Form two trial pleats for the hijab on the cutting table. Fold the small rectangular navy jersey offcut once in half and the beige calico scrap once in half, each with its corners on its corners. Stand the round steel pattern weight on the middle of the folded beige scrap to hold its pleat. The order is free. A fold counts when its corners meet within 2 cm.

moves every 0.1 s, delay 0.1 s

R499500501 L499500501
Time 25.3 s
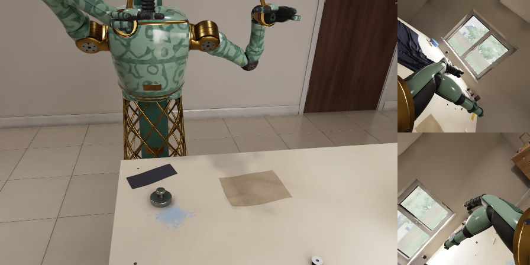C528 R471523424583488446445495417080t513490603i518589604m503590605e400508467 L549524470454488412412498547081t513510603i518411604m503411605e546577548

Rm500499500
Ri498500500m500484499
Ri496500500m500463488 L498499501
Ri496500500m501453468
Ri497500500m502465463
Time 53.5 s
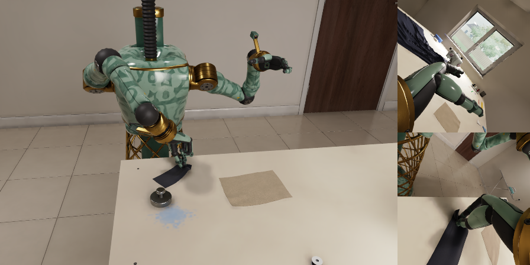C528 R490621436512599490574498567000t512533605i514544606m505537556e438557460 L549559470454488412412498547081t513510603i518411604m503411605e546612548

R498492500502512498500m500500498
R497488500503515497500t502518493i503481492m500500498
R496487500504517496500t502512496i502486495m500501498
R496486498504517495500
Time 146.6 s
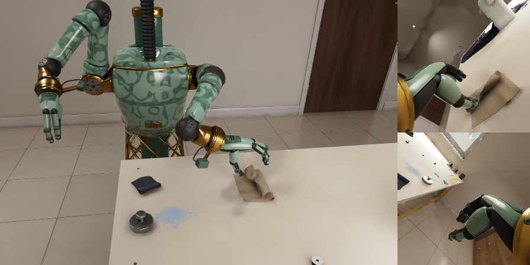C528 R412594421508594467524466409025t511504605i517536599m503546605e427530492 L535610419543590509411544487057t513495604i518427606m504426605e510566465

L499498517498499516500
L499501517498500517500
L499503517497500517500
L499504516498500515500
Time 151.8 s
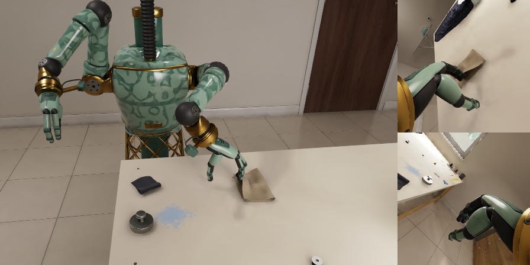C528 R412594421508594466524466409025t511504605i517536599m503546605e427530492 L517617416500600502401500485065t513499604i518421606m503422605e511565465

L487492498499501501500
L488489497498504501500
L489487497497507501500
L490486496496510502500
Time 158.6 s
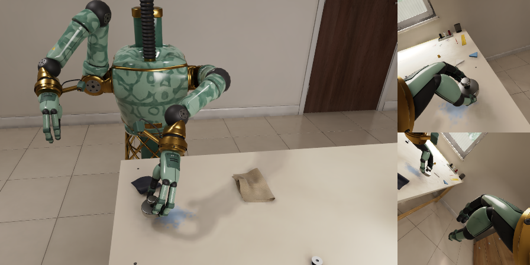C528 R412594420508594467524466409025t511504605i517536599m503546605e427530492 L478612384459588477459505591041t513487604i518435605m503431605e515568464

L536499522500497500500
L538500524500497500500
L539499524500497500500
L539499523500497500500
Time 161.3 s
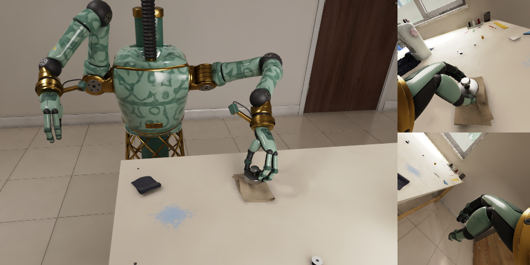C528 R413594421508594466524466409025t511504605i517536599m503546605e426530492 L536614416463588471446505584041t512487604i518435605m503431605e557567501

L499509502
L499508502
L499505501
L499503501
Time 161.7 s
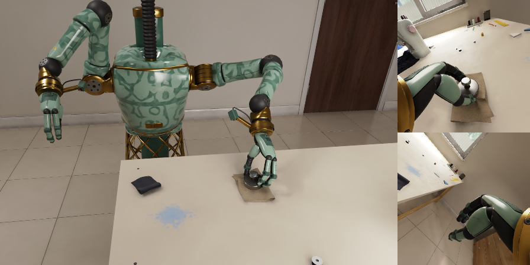C528 R413594421508594466524466409025t511504605i517536599m503546605e426530492 L536618416463588471446505584041t512487604i517435605m504431605e557568501

L498502502
L499501502
L499500501
hold
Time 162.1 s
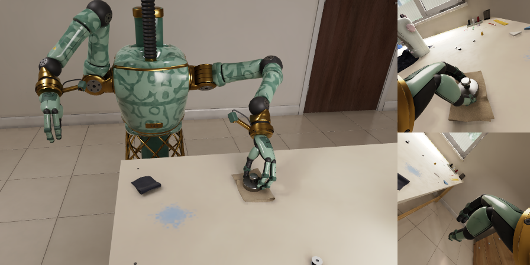C528 R413594421508594466524466409025t511504605i517536599m503546605e426530492 L536619416463588471446505584041t512487604i517435605m504431606e557569500

hold
L499500501t501482497i499508499m501510498
Lt500494499i500503499m500503499
Lt500501500i500499500m500499500
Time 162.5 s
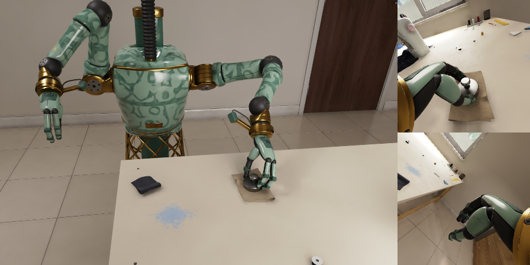C528 R413594421508594466524466409025t511504605i517536599m503546605e426530492 L536619416463588471446505584042t512487604i517435605m504430606e557569500

L499499501t500502500i500498500m500498500
Lt500503500i500496500m500497500
Lt500504500i500495500m500496500
Lt500512500i500488500m500489500
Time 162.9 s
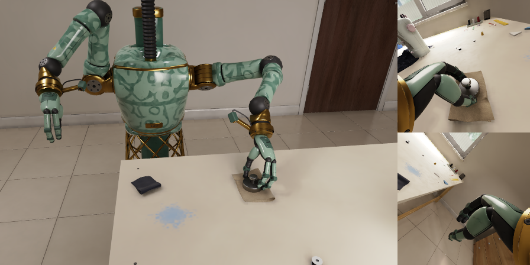C528 R413594421508594466524466409025t511504605i517536599m503546605e426530492 L536619416463588471446505584047t512490604i518432605m503427606e557569500

Lm500493500
Lm500497500
Lt501502500
hold
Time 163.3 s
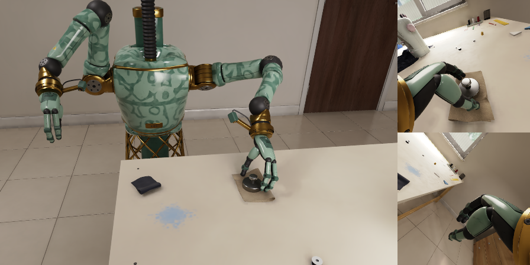C528 R413594421508594466524466409025t511504605i517536599m503546605e426530492 L536619416463588471446505584067t512500604i518421605m503420606e557569500

L499499501
L499498501
L498493502
L498486504
L497477507
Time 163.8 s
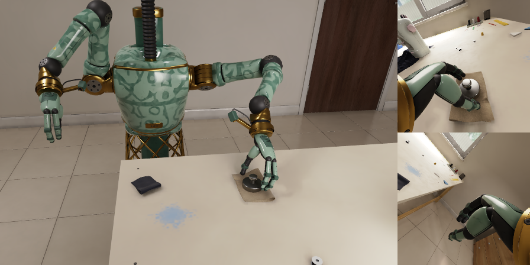C528 R413594421508594466524466409025t511504605i517536599m503546605e426530492 L536617416463588471446505584066t513500604i518421605m503421606e557568501

L497469509
L496461511
L495456513
L495459513
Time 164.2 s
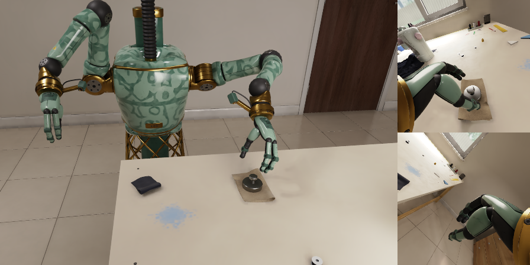C528 R413594421508594466524466409025t511504605i517536599m503546605e426530492 L535602420463588470445505584066t513500605i518421605m503421606e557564507

L495467512
L496475509
L497482507
L498490504
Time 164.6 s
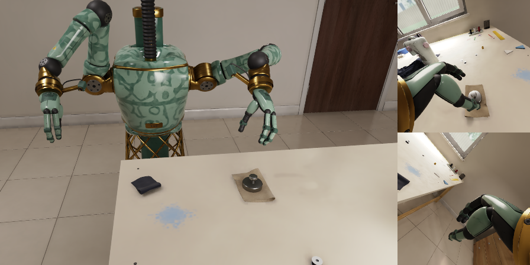C528 R413594421508594466524466409025t511504605i517536599m503546605e426530492 L534589425463588471445505584066t513500605i518421605m503421606e556561509

hold
hold
hold
hold
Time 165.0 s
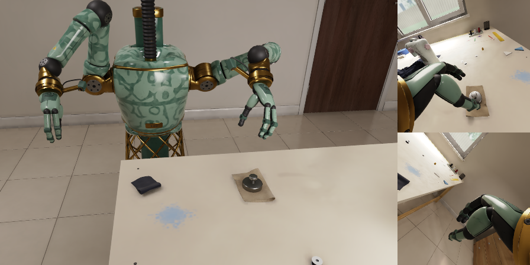C528 R413594421508594466524466409025t511504605i517536599m503546605e426530492 L534587425463588471446505584066t513500605i518421605m503421606e556561510

hold
hold
hold
hold
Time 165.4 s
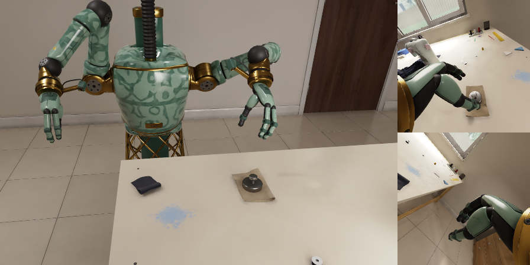C528 R413594421508594466524466409025t511504605i517536599m503546605e426530492 L533587425463588471446505584066t513500605i518421605m503421606e556561510

hold
hold
hold
hold
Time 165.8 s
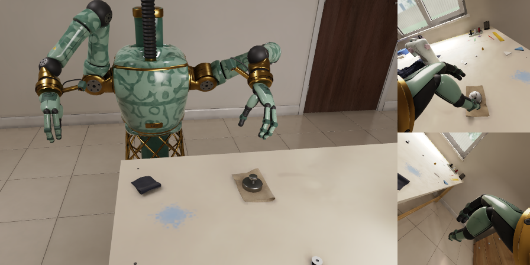C528 R413594421508594466524466409025t511504605i517536599m503546605e426530492 L533587425463588471446505584066t513500605i518421605m503421606e556561510

done
